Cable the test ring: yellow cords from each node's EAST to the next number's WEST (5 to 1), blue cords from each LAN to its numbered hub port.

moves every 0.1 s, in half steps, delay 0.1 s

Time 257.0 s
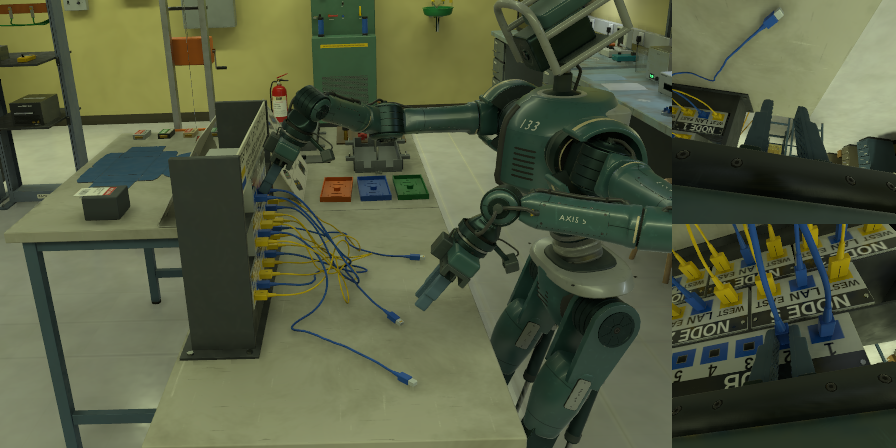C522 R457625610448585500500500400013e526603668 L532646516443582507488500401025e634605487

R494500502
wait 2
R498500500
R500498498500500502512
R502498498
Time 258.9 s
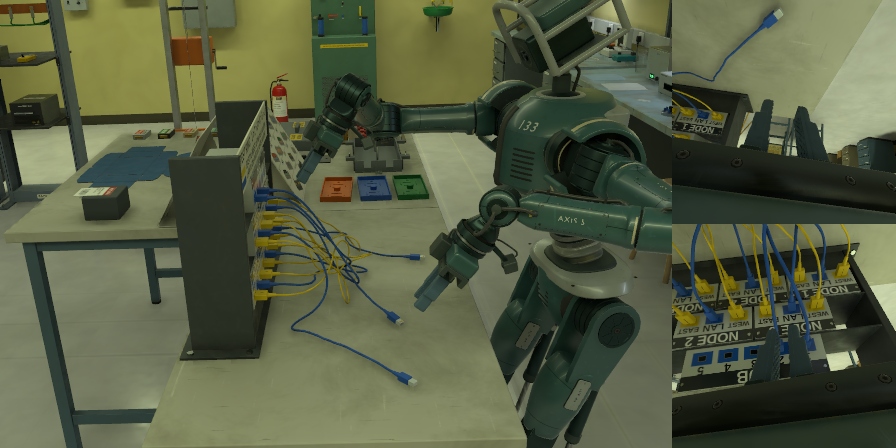C522 R480619607447584489520500402007e526605679 L532646516443582507488500401025e634605487

R551528464500420500500
R551528464500418500500
R553528466500418500500
R555528466500418500500
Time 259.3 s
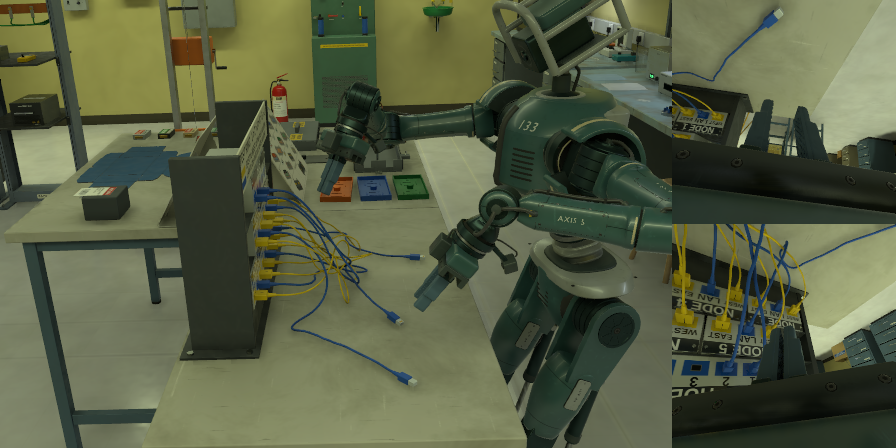C522 R491625600461584462570500428003e527613686 L532646516443582507488500401025e634605487

R555528468500418500500
R555526470500418500500
R556528472500418500500
R556526474500420500500
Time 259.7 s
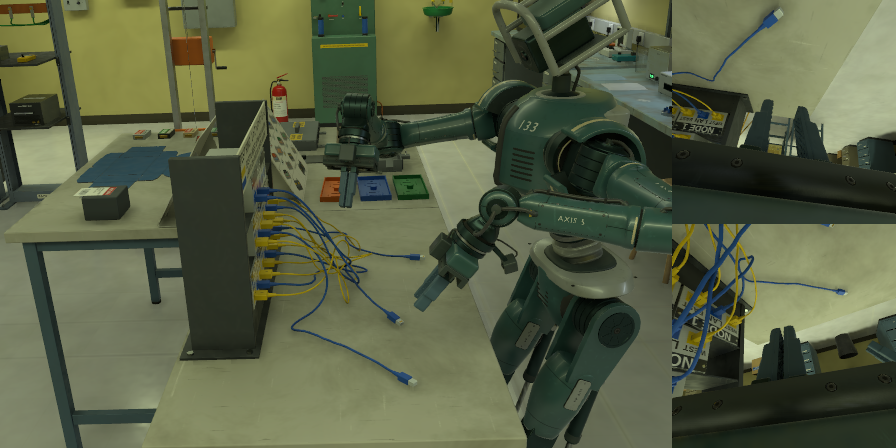C522 R503630594489584447598501481003e528619687 L532646516443582507488500401025e634605487

R556526476500420500500
R554528476500420500500
R550540480500426500500
R543552485500436500500
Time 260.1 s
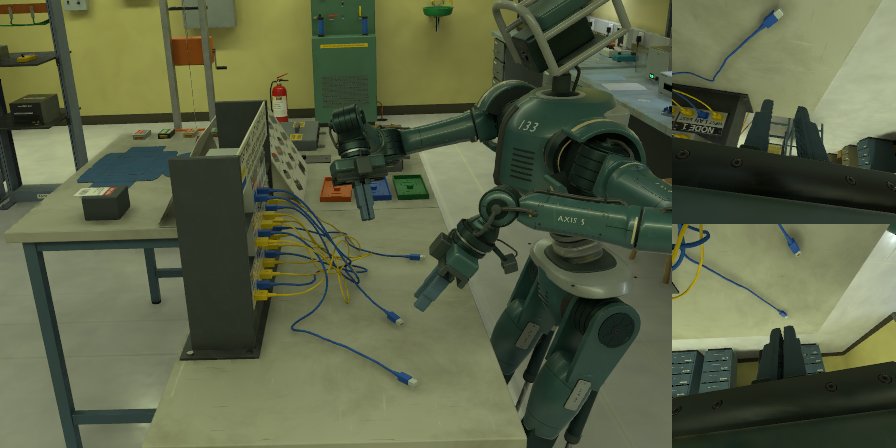C522 R515636589520584450592501538003e528622680 L532646516443582507488500401025e634605487

R531574490500454500500e506524476
R519594493500470500500
R506616498500486500500
R500624500
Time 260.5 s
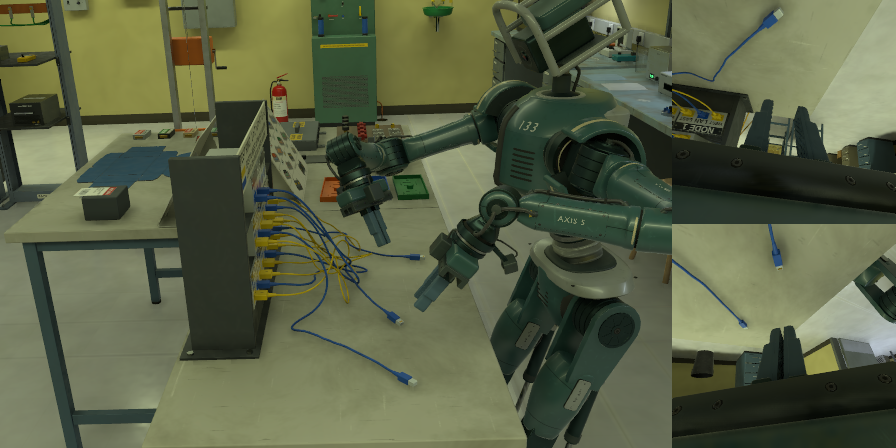C522 R522651586537584460573500569003e530628674 L532647516443582507488500401025e634606487

R498618502
R498600502500500502500
R500574500
R500546500
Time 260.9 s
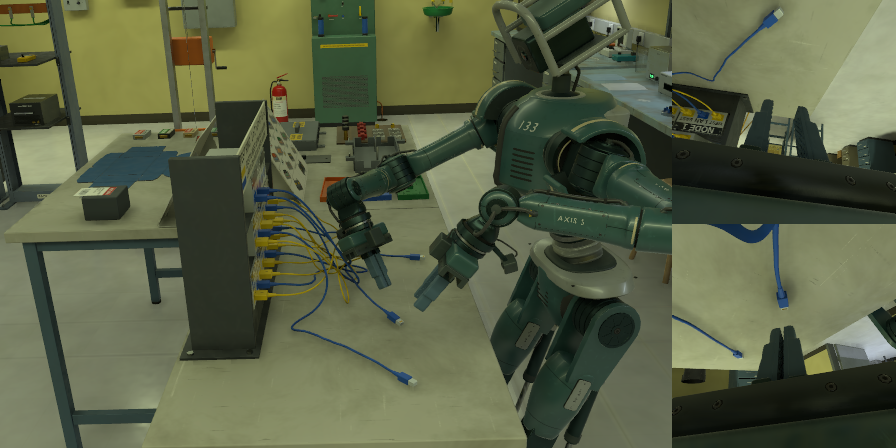C522 R522676586538584461571501570003e534639675 L532646516443582507488500401025e634606487

R500520500
R500506500
hold
hold
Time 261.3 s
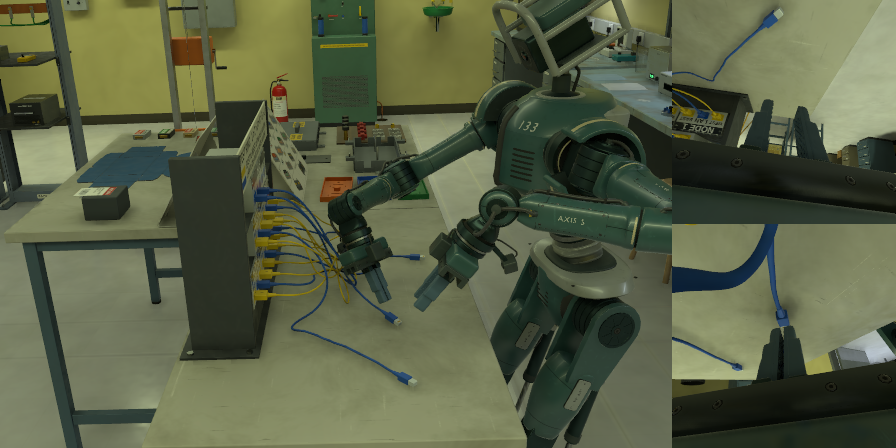C522 R522682586538584461571501570003e536641675 L532646516443582507488500401025e634606487

hold
hold
hold
R500504498504502502500
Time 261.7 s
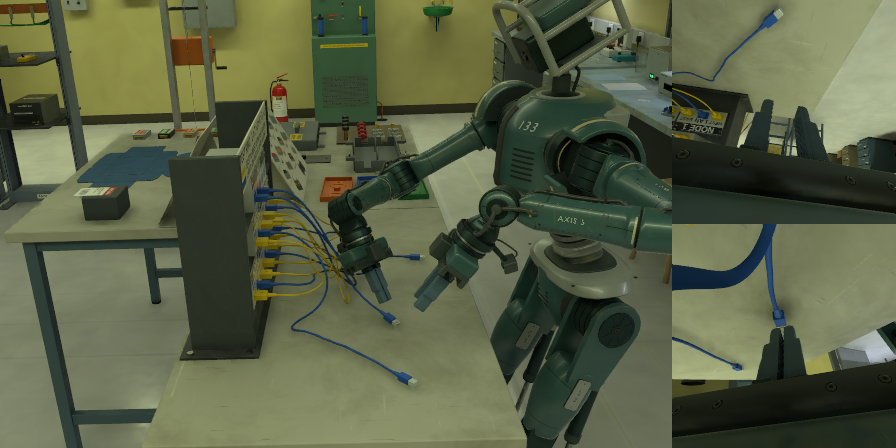C522 R522682586538584461571501570003e536641674 L532646516443582507488500401025e634606487

R502510494509504507500
R507516489513504511500
R507520487517506515500
R505518488515506513500
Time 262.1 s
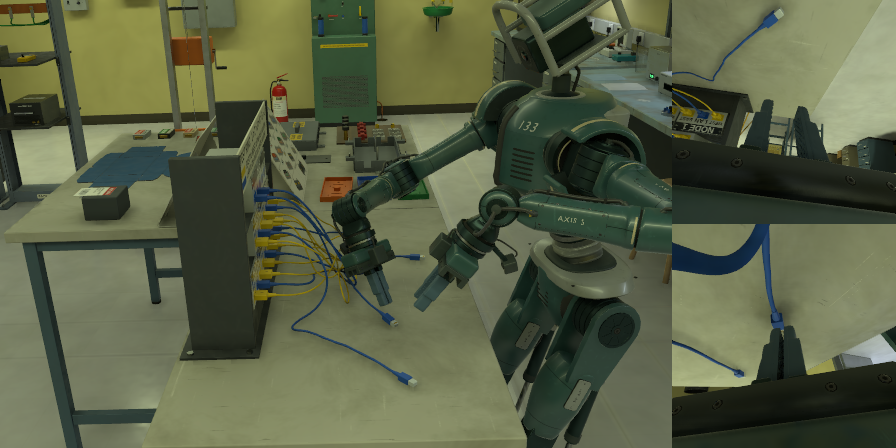C522 R523684585533588465573500569003e535641673 L532646516443582507488500401025e634606487

R505512492511504509519
R502506496
hold
hold
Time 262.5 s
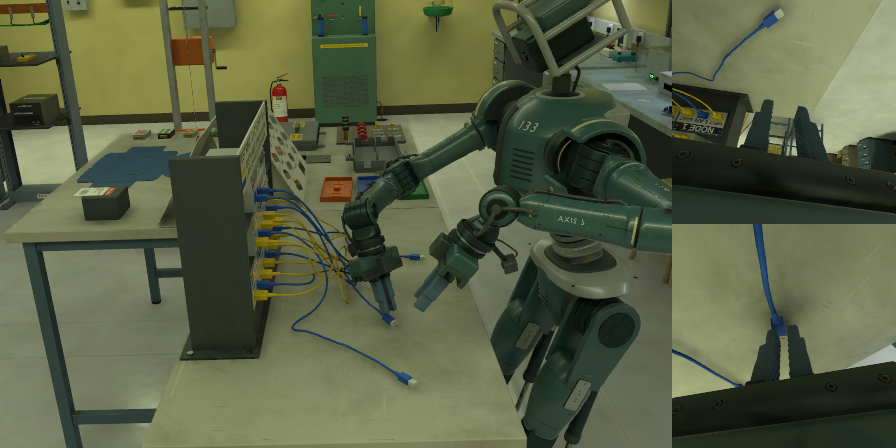C522 R524686583526592471575500566011e535640670 L532646516443582507488500401025e634606487

R500500500500500500500
R500506498
R502512498
R504516498e500500498
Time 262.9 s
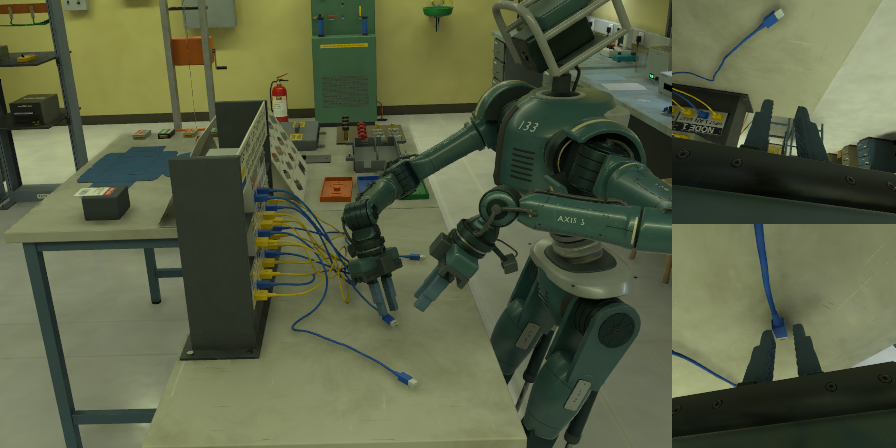C522 R524687583525592471575500566022e535640669 L532646516443582507488500401025e634606487

R502516496
hold
R504512500502500498478
R504512500
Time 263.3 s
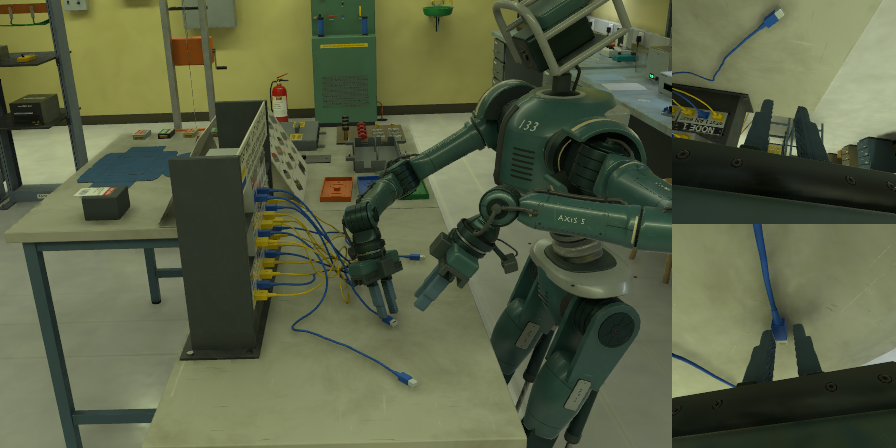C522 R523688582525592471575501566021e535640669 L532646516443582507488500401025e634605487

hold
hold
hold
hold
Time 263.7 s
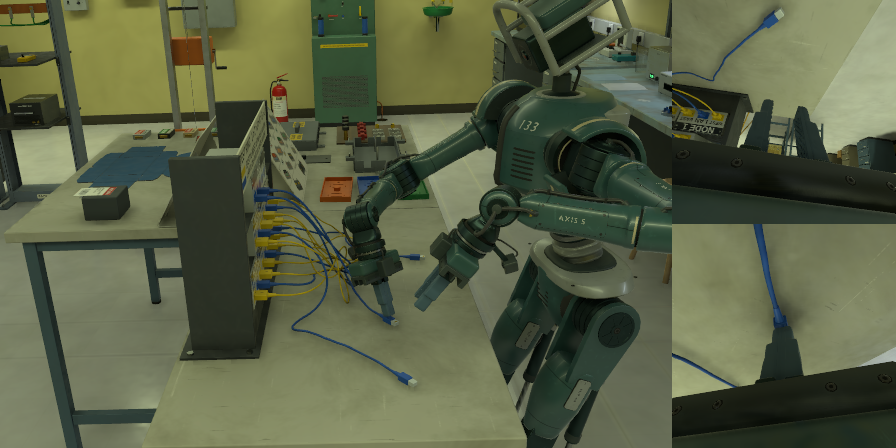C522 R524688582525592471575500566000e535640669 L532646516443582507488500401025e634605487

R504514502502500500525
hold
hold
hold
hold
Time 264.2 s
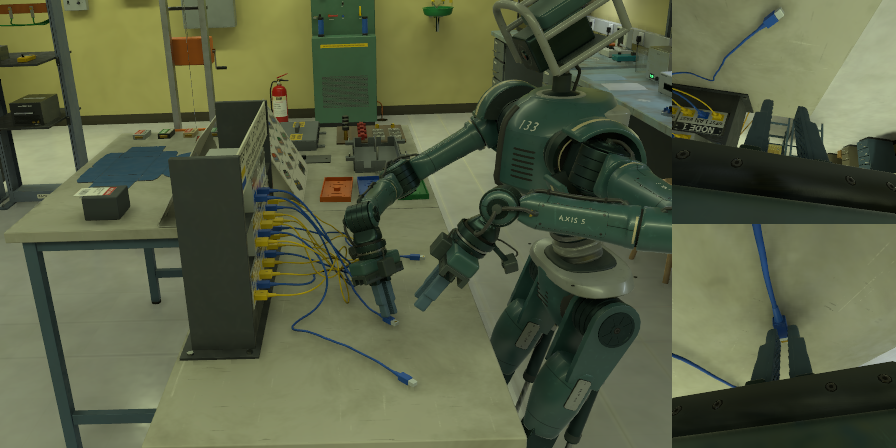C522 R524688582525593471575500566015e535640669 L532646516443582507488500401025e634605487

hold
R504508502
R504500502
R498484500
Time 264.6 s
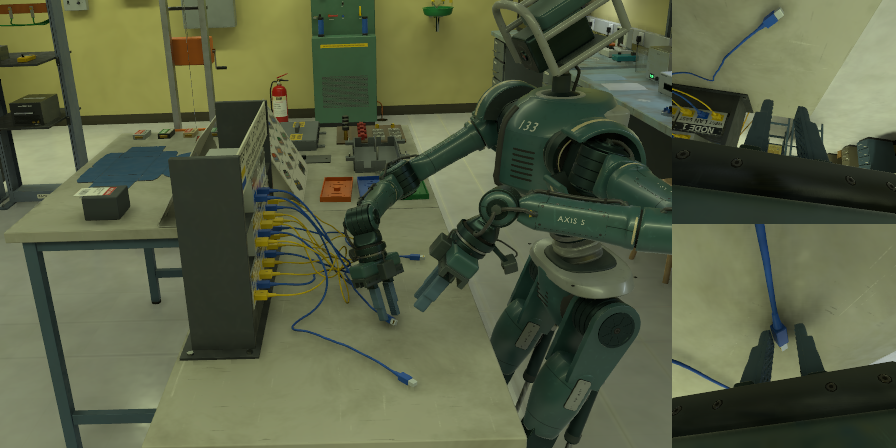C522 R524690582525593472575500566025e535640669 L532647516443582507488500401025e634605487

R496474504
R493468507
R491466509
R491472509
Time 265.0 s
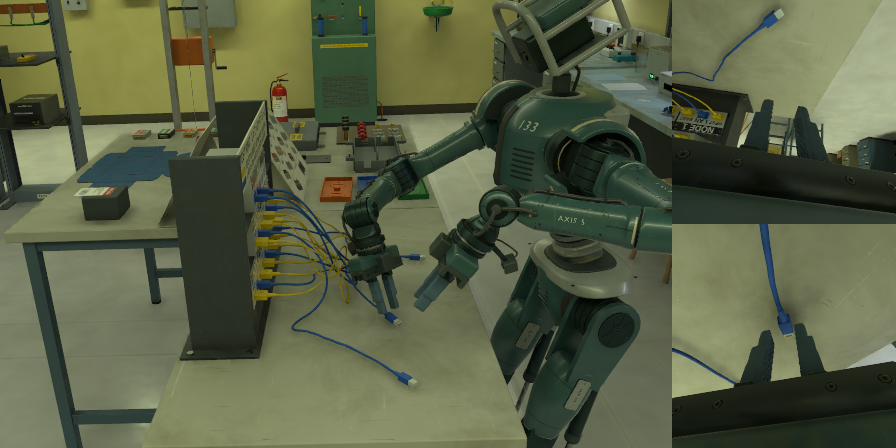C522 R523685583525593472575500566025e534638670 L532646516443582507488500401025e634605487

R493480507
R498490504
hold
hold
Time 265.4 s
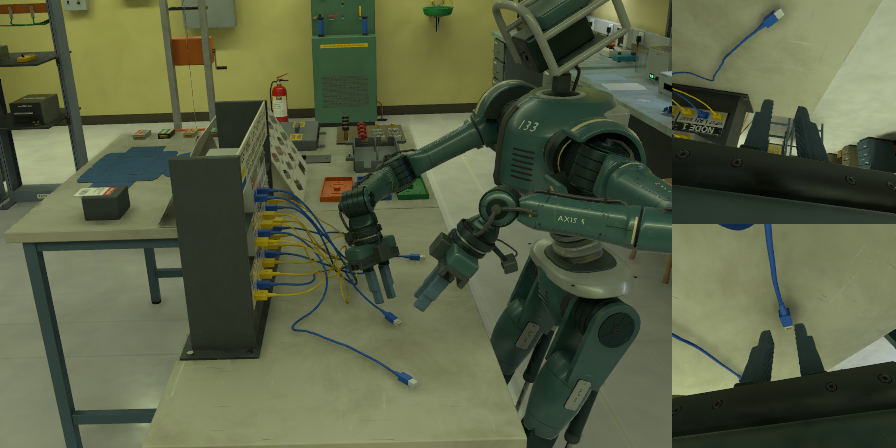C522 R522680585525593472575500566025e533636671 L532646516443582507488500401025e634605487

hold
hold
hold
R500502500
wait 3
R504512498500500500496
R508524495
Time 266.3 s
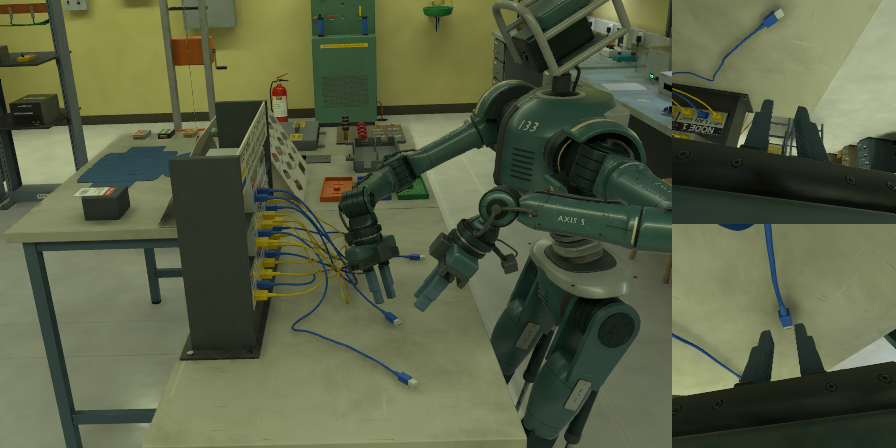C522 R522681585525593472575500566025e533636671 L532646516443582507488500401025e634605487

R513536493
R513540491
R509534493500500502500
R504522496
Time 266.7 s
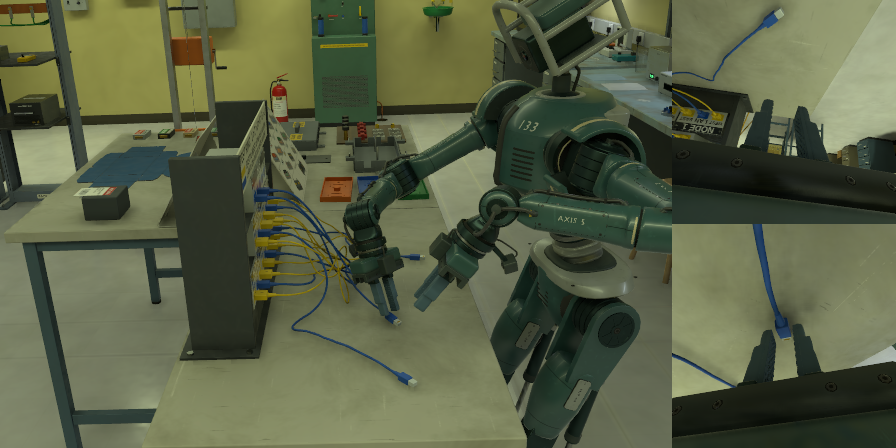C522 R525688583525593472575500566021e535640670 L532646516443582507488500401025e634605487

hold
hold
R498500500500500500479
hold
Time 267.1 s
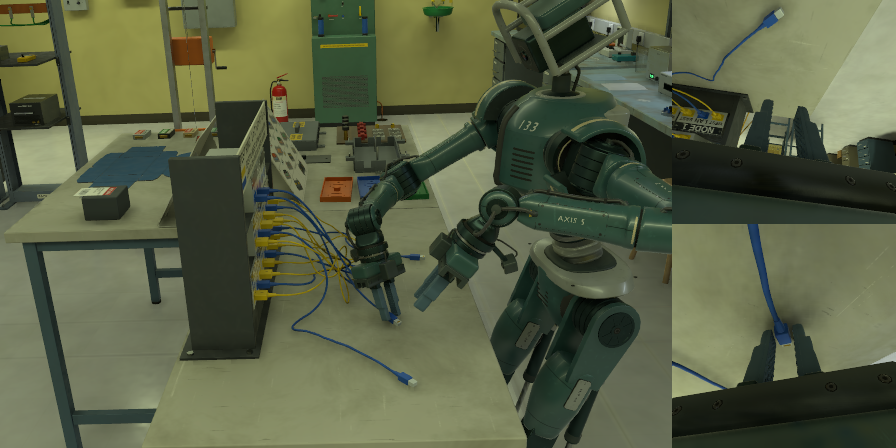C522 R525690583525593472575500566021e536641670 L532646516443582507488500401025e634605487

hold
hold
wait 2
R500492500
R500482500
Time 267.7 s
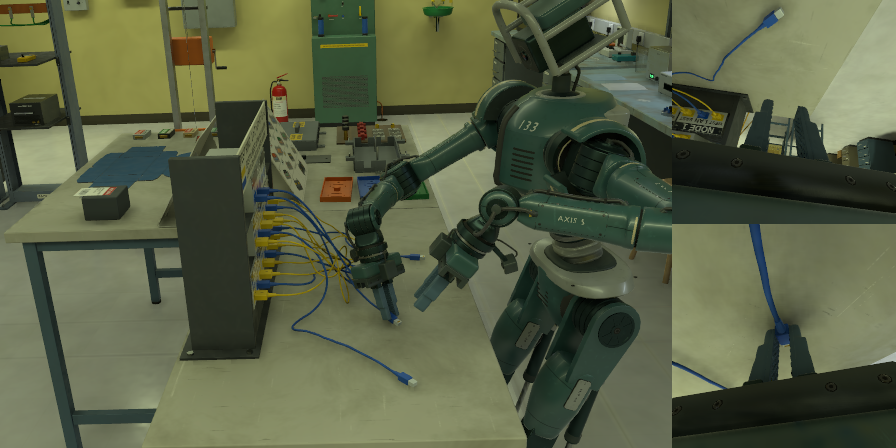C522 R525690583525593472575500566013e536641669 L532646516443582507488500401025e634605487

R500462500
R500440500
R500416500
R500398500
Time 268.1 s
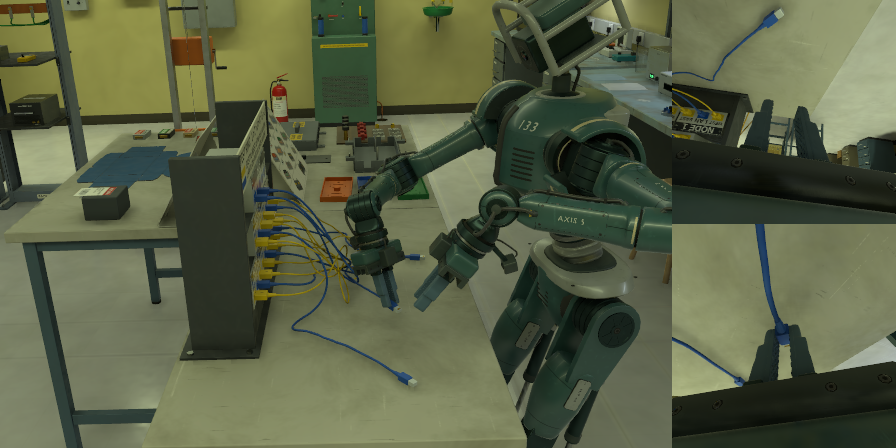C522 R525680583524593472575500566013e534638670 L532646516443582507488500401025e634605487

R500384500e476442494
R500378498
R498376500500502498500
R498382502500506498500
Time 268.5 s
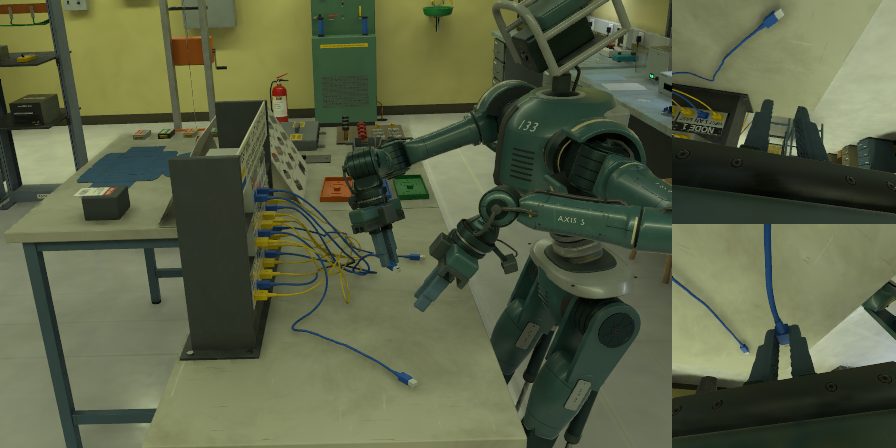C522 R525655583524593472575500566013e530627669 L532647516443582507488500401025e634605487

R489402511498516498500
R480426520498530498500
R469452530496544498500
R461470537496554498500
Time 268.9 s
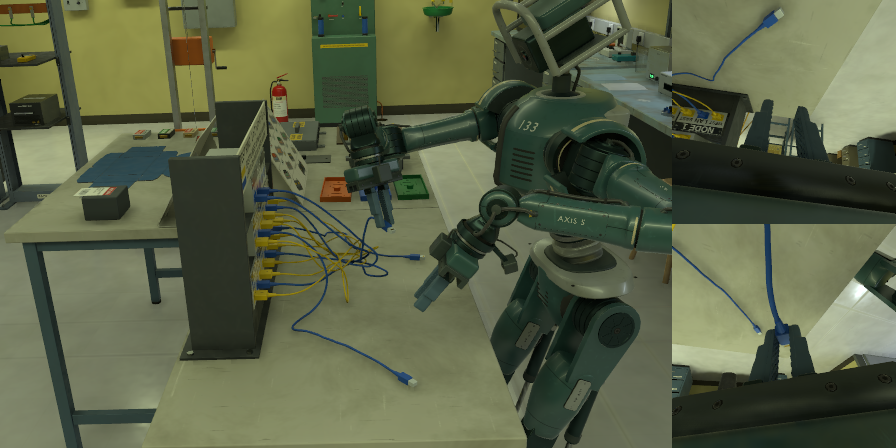C522 R522636586521592467585500553013e527617669 L532646516443582507488500401025e634605487

R456482543496562500500
R454486544496564500500
R454488544494564500500e503496556
R454488544494564500500
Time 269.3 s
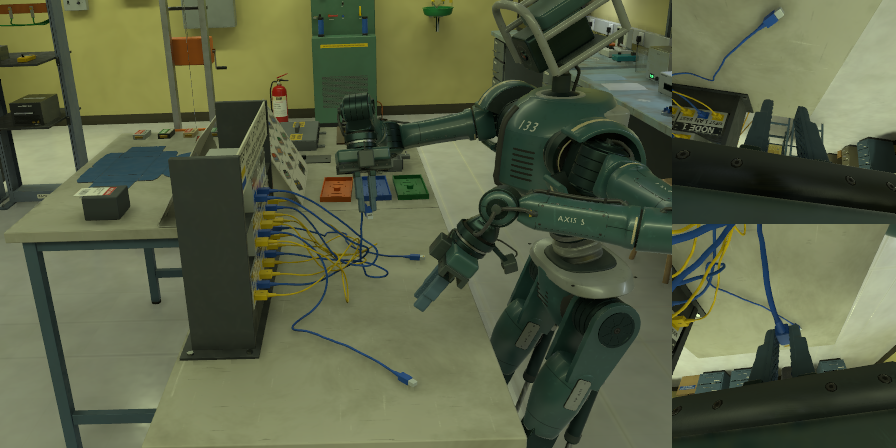C522 R512632595504591458599500511013e527617680 L532646516443582507488500401025e634605487

R454488546496564500500
R454488548496564502500
R452486550496564502500
R454486550496564504500
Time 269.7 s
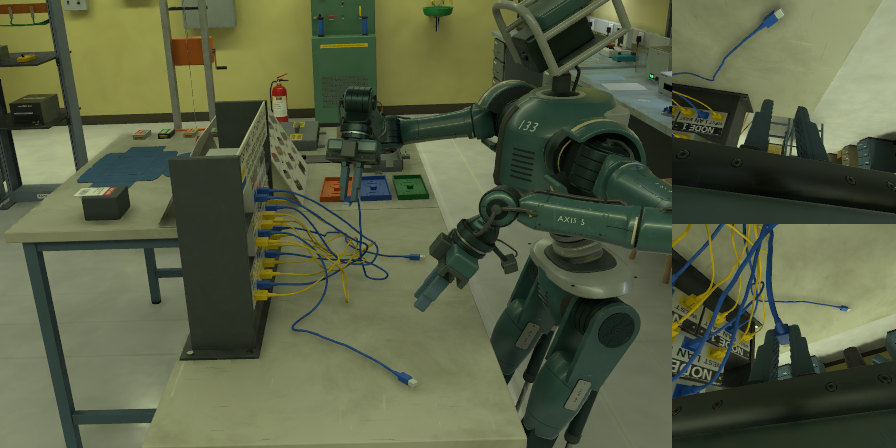C522 R502629604483589457593500464013e528616691 L532646516443582507488500401025e634605487

R454486550496564504500
R454486550496564504500
R454486552496564504500
R455486555498566506500
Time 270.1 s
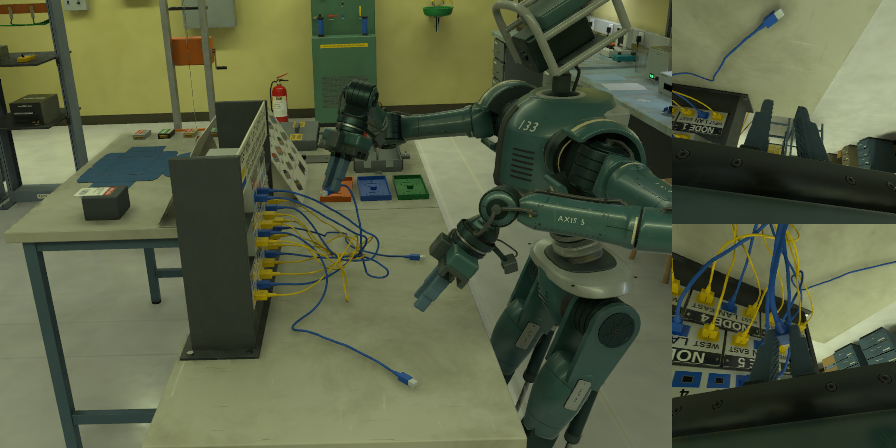C522 R492626615463587467567500426013e529615697 L532646516443582507488500401025e634605487

R457486555500566506500
R455486555500564504500
R454490550498558504500
R452492544500550506500
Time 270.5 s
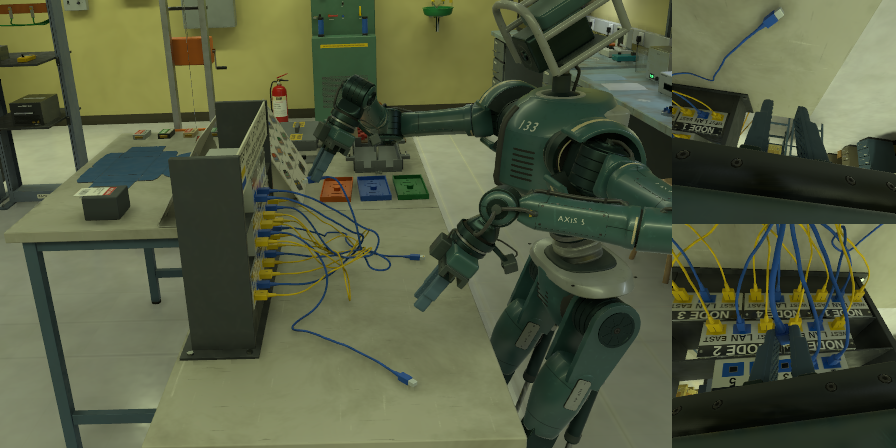C522 R482624627449585487525500403013e529612698 L532646516443582507488500401025e634605487

R449498532500538504500
R446502522500524502500
R445508512500512502500
R450510504
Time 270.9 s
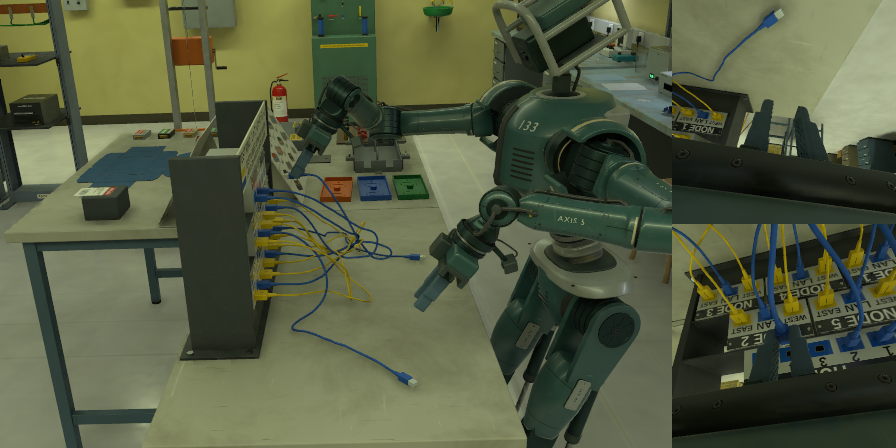C522 R471624633446584500501500400013e528611695 L532646516443582507488500401025e634605487

R464508501
R478504500
R490500501
R496500500
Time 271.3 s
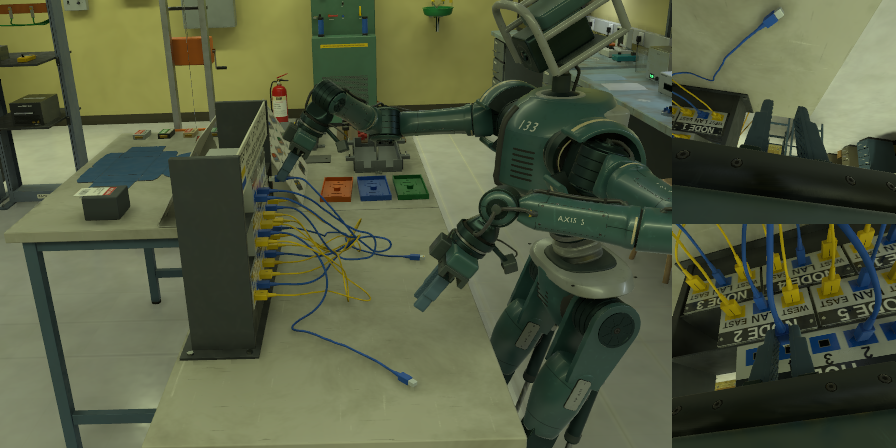C522 R464625633445584500500500400013e528610693 L532646516443582507488500401025e634605487

Re500494502
hold
hold
hold
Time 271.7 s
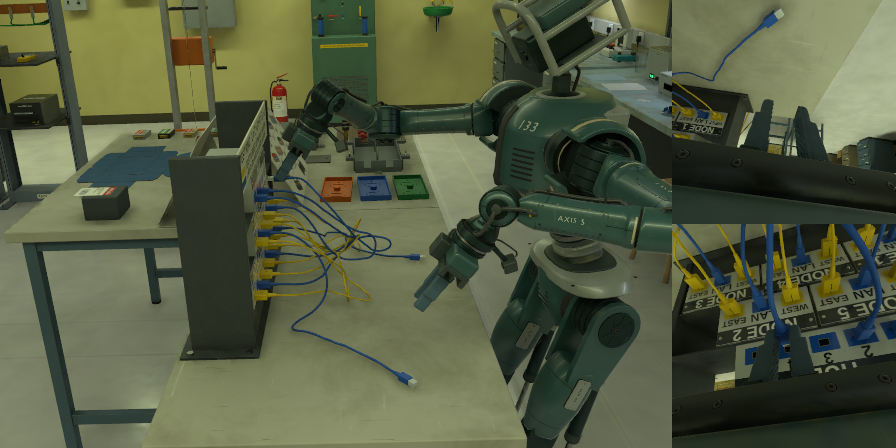C522 R464625633445584500500500400013e528610693 L532646516443582507488500401025e634605487

R494500502
R488498501
R486498499
R488498499
R490500501
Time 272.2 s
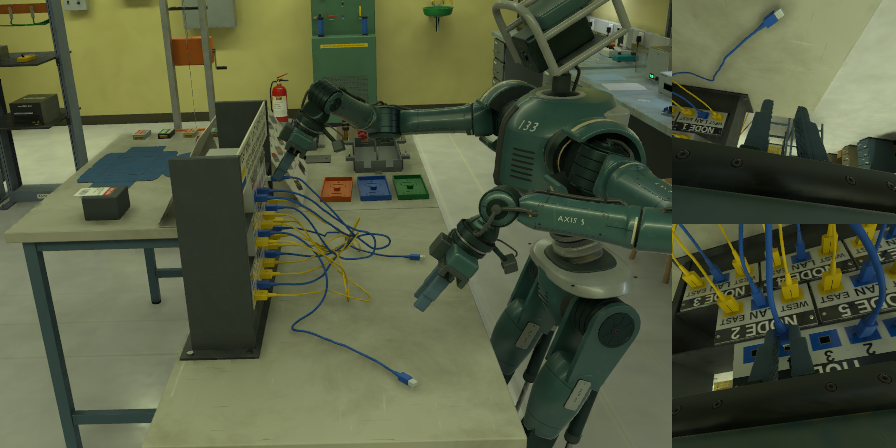C522 R462625633445584500500500400013e527609692 L532646516443582507488500401025e634605487

R488500501
R482500501
R478500500
R478504502
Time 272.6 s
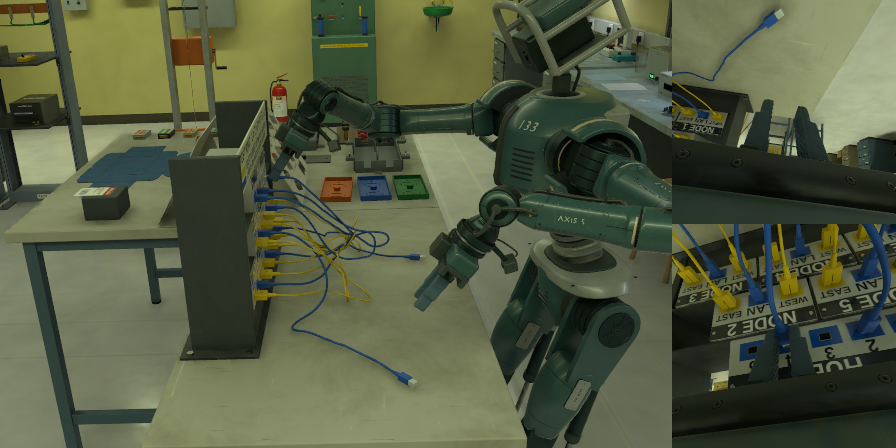C522 R460625633445584500500500400013e527609691 L532646516443582507488500401025e634605487

R480504500
R478506502
R480506502
hold
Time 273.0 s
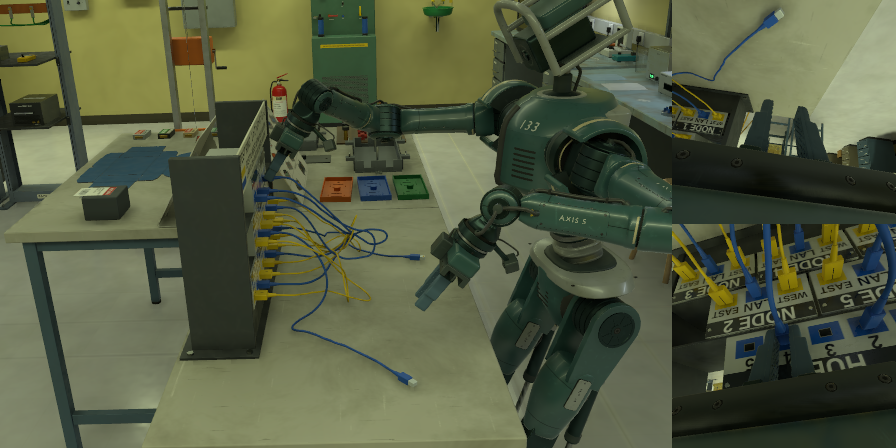C522 R457625633446584500500500400013e527608689 L532646516443582507488500401025e634605487

hold
R490504501
R496502502
hold
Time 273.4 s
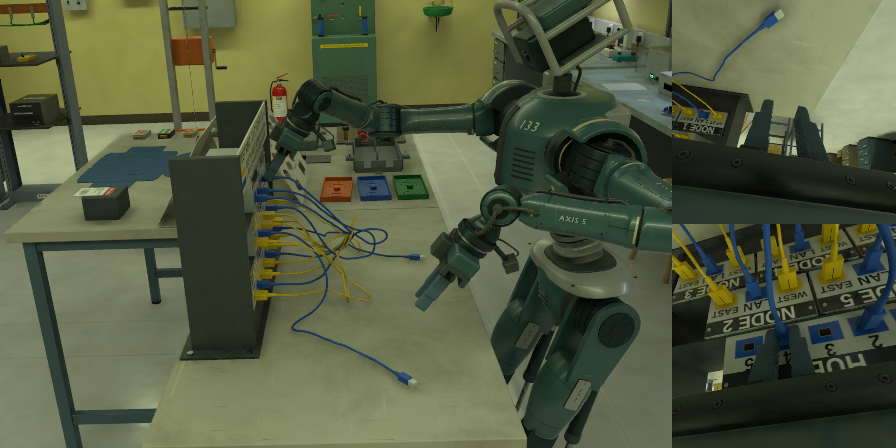C522 R457625633446584500500500400013e527608689 L532646516443582507488500401025e634605487

hold
hold
R498500500
R502500500500502500512
hold
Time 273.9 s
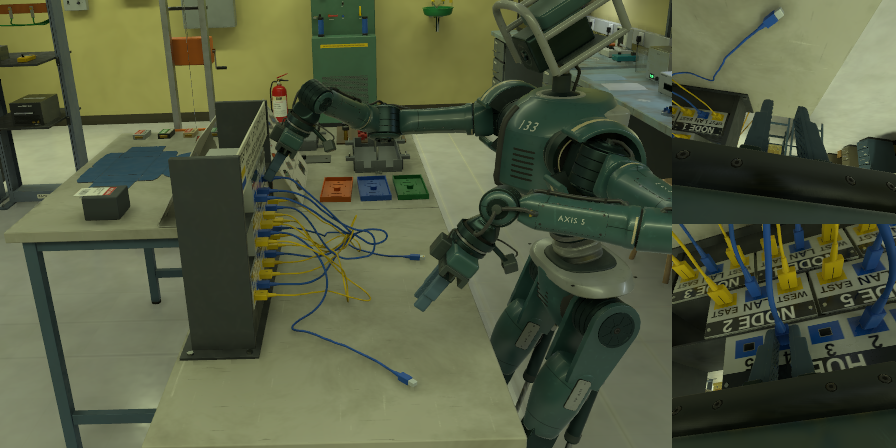C522 R457625633446584500500500400013e527608689 L532646516443582507488500401025e634605487

hold
hold
hold
R502496500
R508488499
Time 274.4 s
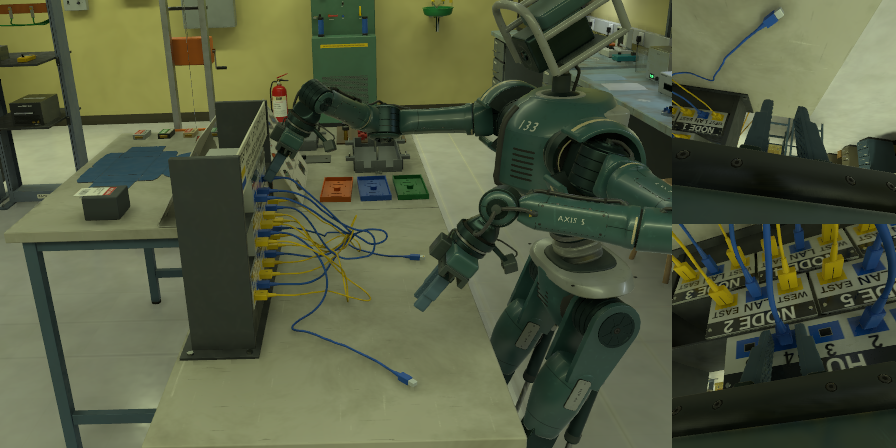C522 R457625633446584500500500400025e527608689 L532646516443582507488500401025e634605487

R522478500
R540474499500498500500
R564476499500494500500
R582484501500490500500e511500543
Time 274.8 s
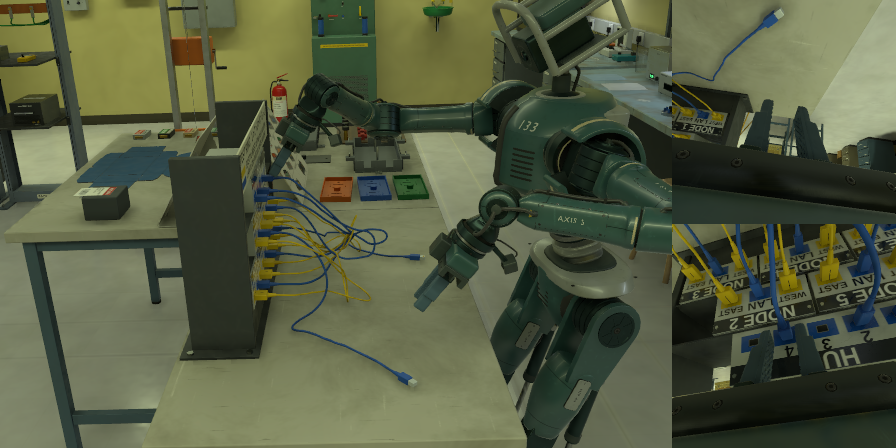C522 R462621633445584500500500400025e527607691 L532646516443582507488500401025e634605487

R586496505500476500500e516512553
R582508509500460498500e521522560
R571520512500444498500e530530573
R561528515500430498500
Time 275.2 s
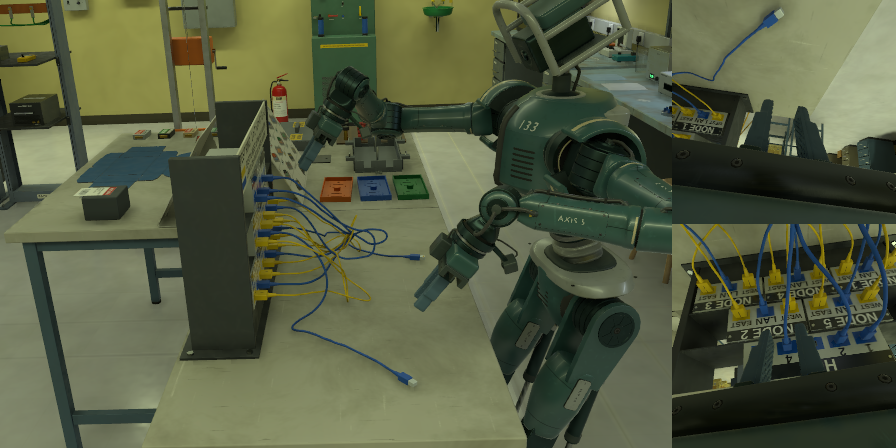C522 R479619634446583490517500401025e530610701 L532646516443582507488500401025e634605487

R557532517500424498500
R557530519500422500500
R559530519500422500500
R558530521500422500500
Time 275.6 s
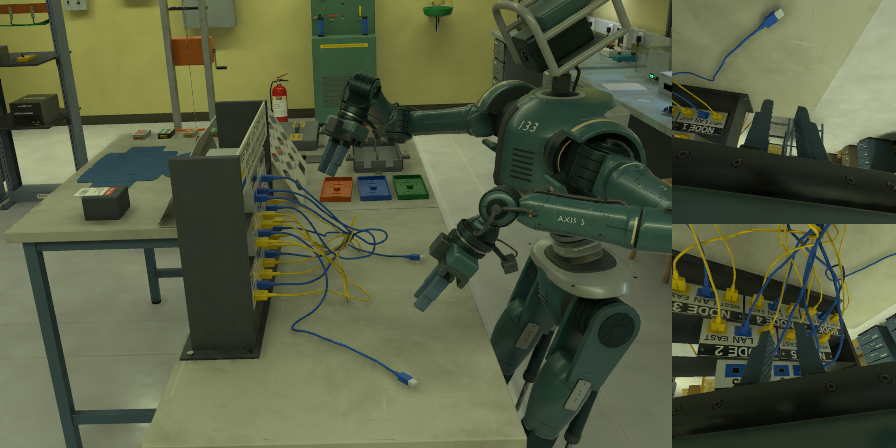C522 R492625638458584465565500424025e539617718 L532646516443582507488500401025e634606487

R558530521500422498500
R558530523500422498500
R560530525500422500500
R562530527500422500500
